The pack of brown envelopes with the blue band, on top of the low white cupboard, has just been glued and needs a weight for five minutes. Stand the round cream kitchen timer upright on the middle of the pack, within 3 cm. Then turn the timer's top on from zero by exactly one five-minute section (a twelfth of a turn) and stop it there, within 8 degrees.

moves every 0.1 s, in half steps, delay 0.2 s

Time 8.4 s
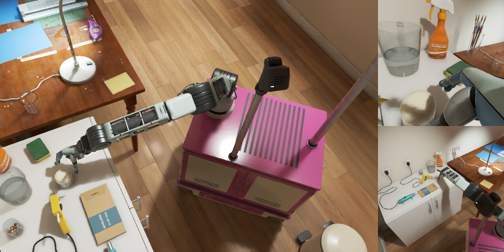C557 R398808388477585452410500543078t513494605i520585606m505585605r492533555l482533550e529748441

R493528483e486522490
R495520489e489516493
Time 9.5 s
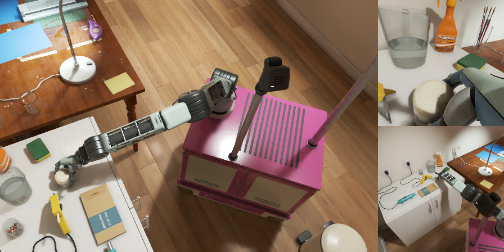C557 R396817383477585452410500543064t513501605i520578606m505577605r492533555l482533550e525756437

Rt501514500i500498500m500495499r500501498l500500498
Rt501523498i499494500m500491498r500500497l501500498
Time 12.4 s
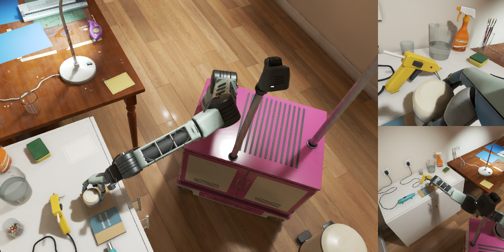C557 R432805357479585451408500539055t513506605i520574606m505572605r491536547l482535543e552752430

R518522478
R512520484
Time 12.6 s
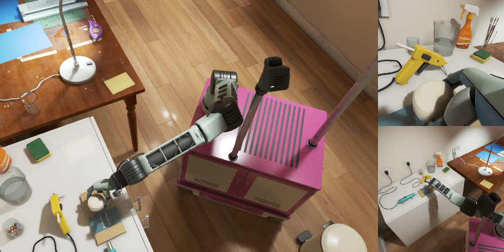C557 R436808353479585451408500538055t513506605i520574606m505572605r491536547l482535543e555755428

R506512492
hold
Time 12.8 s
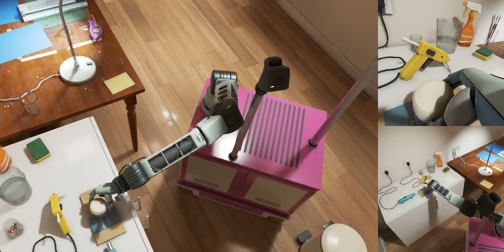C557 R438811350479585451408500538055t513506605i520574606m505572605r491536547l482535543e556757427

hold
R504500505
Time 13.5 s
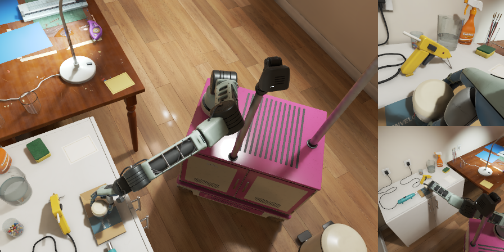C557 R438813350480585451407500538055t513506605i520574606m505572605r491536547l482535543e557758426

Rt499498500i500502500m500502500
Rt499497500i500503500m500503500
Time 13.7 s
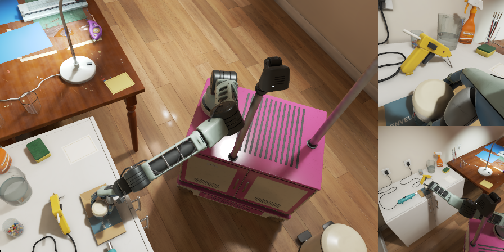C557 R438814350479585451407500538055t513506605i520574606m505572605r491536547l482535543e557758425

Rt499496500i500504500m500504500
R501498502t500494500i500506500m500508500r500499504l501498502
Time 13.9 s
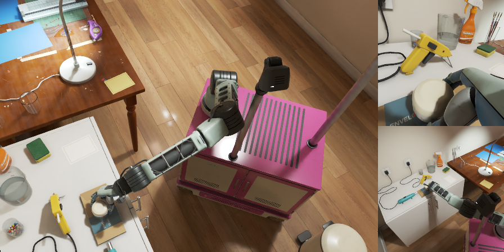C557 R438814350480585451407500538059t513504605i520576606m505574605r491536547l482535543e557758425

Rt500495500i500504500r500499503l500499502
Rr500499506l500499504
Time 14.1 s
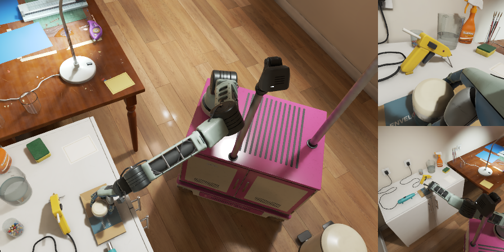C557 R438814350480585451407500538063t513502605i520578606m505576605r491536547l482535543e557758425

Rr500500503
R503496501500498500500r500500503
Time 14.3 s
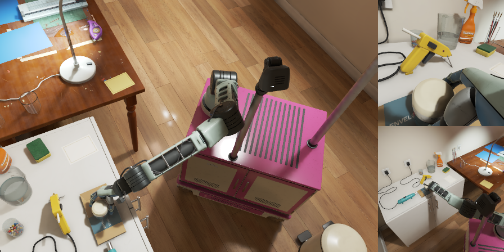C557 R438815350480585451407500538072t513498605i520582606m505581606r491535550l482534545e557758425

R500490500500488500500l500500501
R498484501498476501500r500500502l500500501
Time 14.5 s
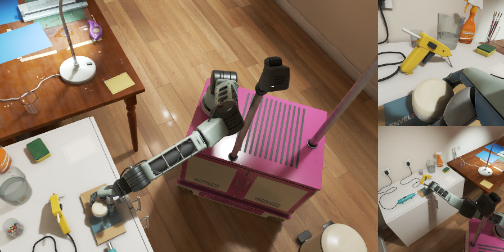C557 R438815350480585451407500538073t513497605i520582606m505582605r491535552l481534547e557758425

R498478501498470501500l500500501
R502476499500466500500l501500501
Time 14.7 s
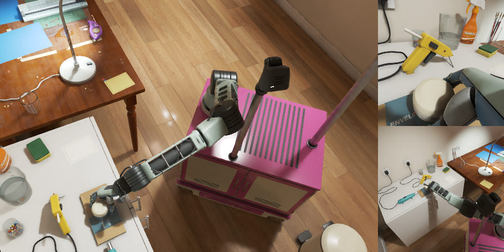C557 R438814350481585451407500536073t513497605i520582606m505582605r491535553l481534548e556757426

R502478499501468502500r500499501e462458541
R500480500501474502500l501500501e470472532
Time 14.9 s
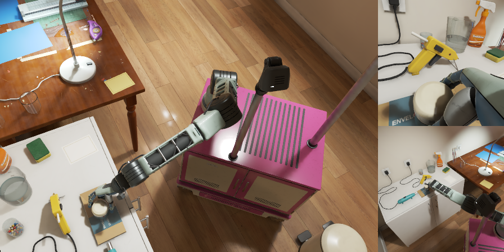C557 R438812350487584448403500524073t513497605i520582606m505582605r491535554l481534548e552751431

R502488499500484500500e479484519
Re492494509
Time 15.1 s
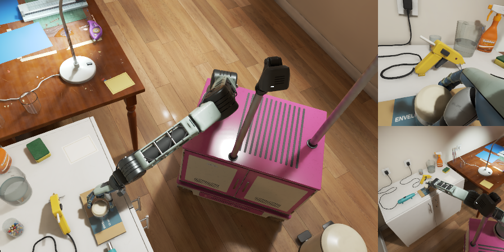C557 R438810350493585447401499511073t513497605i520582606m505582605r491534555l482534549e548746436

Rl500499501
hold
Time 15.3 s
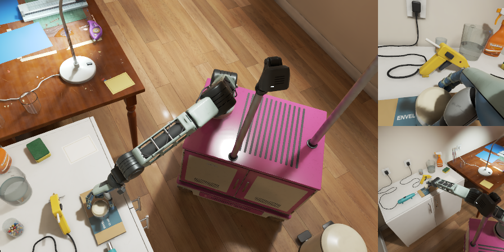C557 R438809349497585447400499504073t513497605i520582606m505582605r491534555l482533549e546744438

R501496502t500503500i499497500m500497500
R500496500t500507501l500500499
R499496498t500502500l501500500e503506495
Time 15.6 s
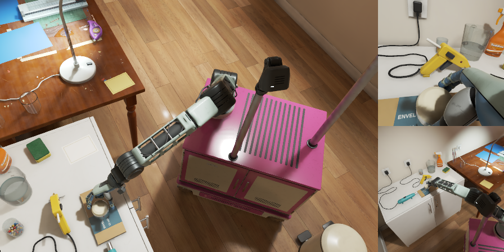C557 R438809349497585447400499504073t513497605i520582606m505582605r491534556l482533550e546744438

R500496500t500508500i500491500m500491500e503506495
Rt500508499i500489500m500488500e501502497
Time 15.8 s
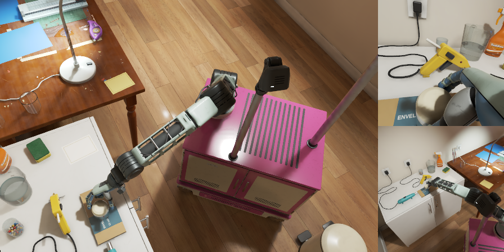C557 R438809349497585447400499504070t513498605i520580606m505581605r491534556l482533550e545744438

Rt500509500i500491500
Rt500502500i500500499m500499500
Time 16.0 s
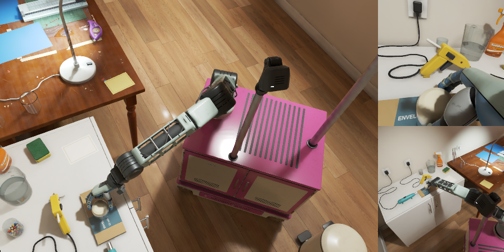C557 R438809349497585447400499504063t513502605i520577606m505577605r491534555l482533550e546745437

Rt501516500i500496500m500495499r500500498l500500498
Rt502528497i499490500m500489498
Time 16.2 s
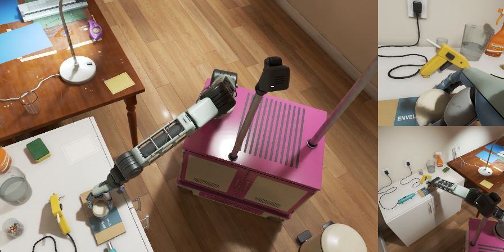C557 R438809349497585447400499504057t512503605i520573606m505572606r491534555l483533550e546745437

Rt502531496i499486500m500486497r500500497
Rt502531495i499484499m500484497l501500498
R501502502i499483498m500483496r500500498
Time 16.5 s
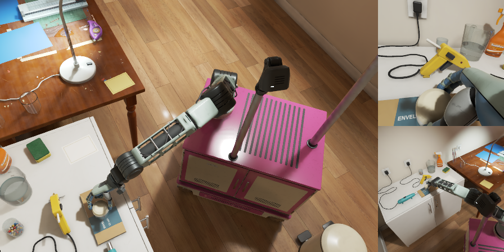C557 R438809349497585447400499504056t513505605i520574605m505573606r491534554l482533548e546745437

R503506501r500500498l501500498e503506495
R503508501i498485499m500484497r500500498l500500498e506508492
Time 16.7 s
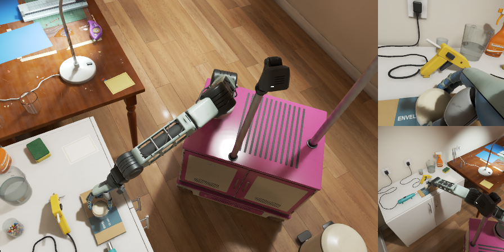C557 R438809349497585447400499504055t513505605i520573606m505573605r491534552l483533547e546745437

R503510501e509512489
R504510499500510500500t500532494m499485497r500500498l500500498e520522477
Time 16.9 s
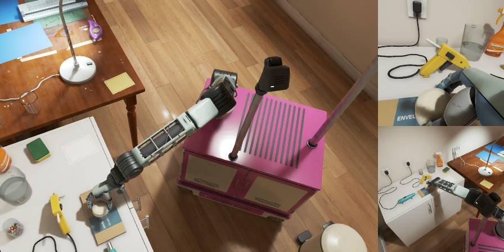C557 R438809349497585447400499504055t514505605i520573605m505572605r492533551l483533546e546745437

R504510499500520500500e531534465
R504510499502526499500e539546457
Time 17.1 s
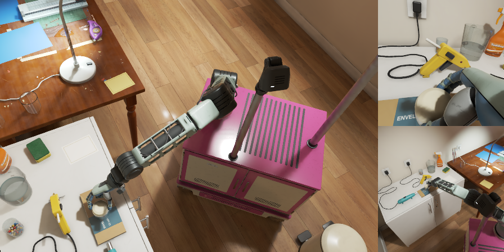C557 R438809349496584446400499505055t515505605i520573605m506572605r492533550l482533545e547746436

R504512499501528497500r500501499l500501499e540556454
R504512499499532498500e536562453
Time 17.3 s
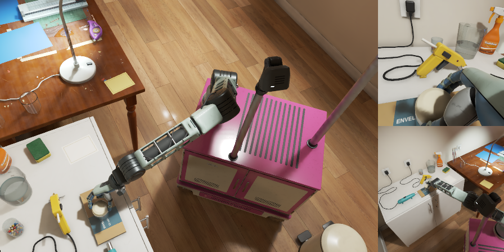C557 R438809349492584447401499514055t515505605i520573605m505572605r492533549l482533544e550749433

R503512497502534499500e530564455
R503512497502532499500
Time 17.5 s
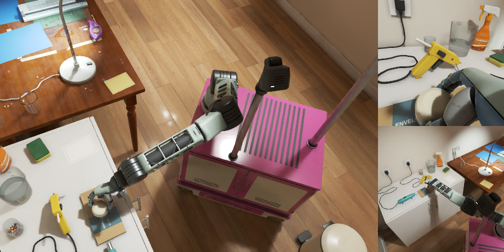C557 R438809349486584448403500525055t515505605i520573605m505572605r492534549l482533544e555754428

R505514496500532500500t498532495i499485499r500501499l500501499
R503514497502530499500e504548474
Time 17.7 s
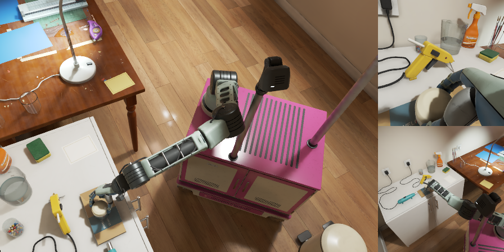C557 R438809349481584450406499534055t515505605i520572605m505571605r492534548l482534543e558760424

R503514497501524497500
R501514497499514498500
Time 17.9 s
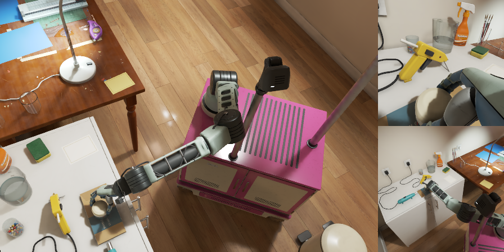C557 R438809349474584453412499547055t514505605i520573605m505572605r492535548l482534543e560766421

Rm500486498r500501499
R501514497502502499500
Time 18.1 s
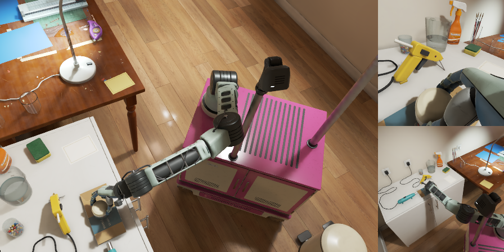C557 R438809349471584455416499554055t514505605i520572605m505572605r492535548l482535543e560769419

hold
hold
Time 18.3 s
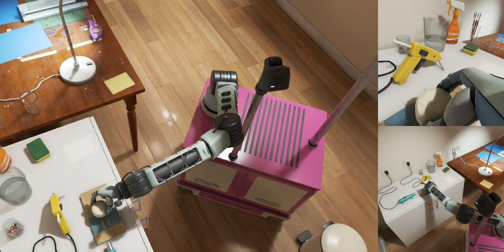C557 R438809349470584455416500554055t514505605i520572605m505572605r492535547l482535543e560770419

R501506497
R500498500t498524497i499489499m500489498
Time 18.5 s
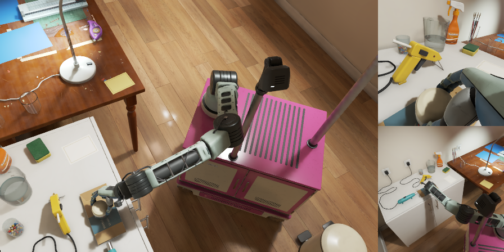C557 R438809349470584455416499555055t514505605i521572605m506572605r492536547l482535542e560770419

R500498500t500508500i500496500m500496500
Rt501499500i500501500m500501500
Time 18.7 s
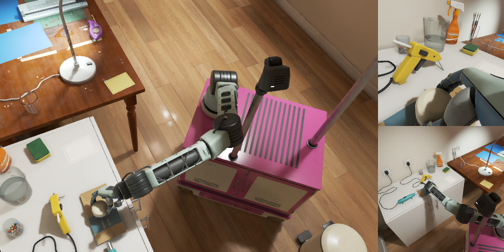C557 R438809349470584456416499555055t513505605i520573605m506572605r492536547l482535542e560770419

Rt501498500i500502500m500502500
Rt501497500i500503500m500503500
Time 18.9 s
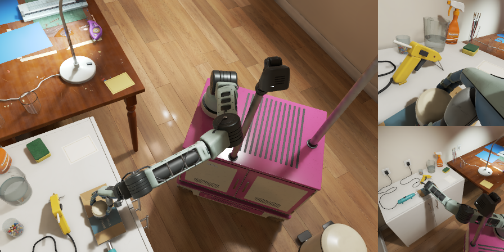C557 R438809349470585456416499555057t513504605i521573605m506573605r492536547l482535542e560770419

Rt501496500i500504500m500504500
Rt500494500i500507500m500508500r500500503l500500501
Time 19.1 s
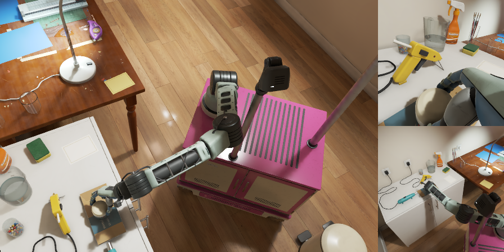C557 R438809349470585456416499555060t513502604i521575605m506574605r492536547l482535542e560770419

Rr500499503l500499504
Rt499498500i499503500r500498506l500499503
